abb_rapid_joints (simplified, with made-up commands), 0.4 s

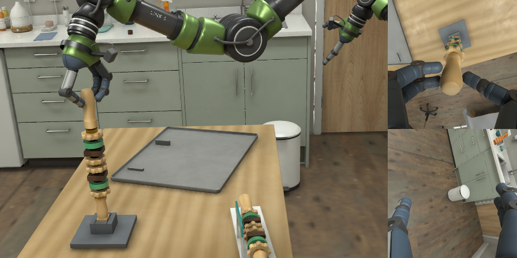R joints 6 -15 135 19 -97 30, 496 -230 241, 83 -12 -54, 38 -58 72, 126, tips 0 -75 146, 12 74 147, -12 74 147. L joints 66 48 71 -24 -89 -142, 316 851 324, 4 -4 -100, -33 94 -5, 27, tips 0 22 129, 12 -22 131, -12 -22 130. Torso joints 753. Base. Camera -695 1393 675, 72 -59 -35, -65 -76 -6
T_ROB_R: MoveAbsJ [5.8,-14.7,134.8,18.8,-97.2,29.5], v10, fine, tool0;
T_ROB_R: g_MoveTo 126.1;
T_ROB_R: Set_thumb [0.0,-74.9,145.6];
T_ROB_R: Set_index [11.5,73.7,146.7];
T_ROB_R: Set_middle [-11.5,73.7,146.7];
T_ROB_L: MoveAbsJ [66.3,47.8,70.8,-23.5,-88.6,-142.5], v10, fine, tool0;
T_ROB_L: g_MoveTo 27.0;
T_ROB_L: Set_thumb [0.0,22.3,128.7];
T_ROB_L: Set_index [11.5,-21.6,130.5];
T_ROB_L: Set_middle [-11.5,-21.9,130.4];
Set_torso [752.9];
Set_base [0.0,0.0,0.0];

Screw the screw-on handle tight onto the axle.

T_ROB_R: MoveAbsJ [5.8,-14.8,134.9,18.8,-97.2,29.5], v10, fine, tool0;
T_ROB_R: Set_thumb [0.0,-74.8,145.6];
T_ROB_R: Set_index [11.5,73.6,146.7];
T_ROB_R: Set_middle [-11.5,73.6,146.7];
T_ROB_L: MoveAbsJ [64.2,57.2,52.2,-40.2,-109.1,-94.9], v200, fine, tool0;
T_ROB_L: g_MoveTo 22.5;
T_ROB_L: Set_thumb [0.0,20.1,129.7];
T_ROB_L: Set_index [11.5,-18.3,130.5];
T_ROB_L: Set_middle [-11.5,-18.6,130.4];
Set_base [0.0,-0.1,0.0];
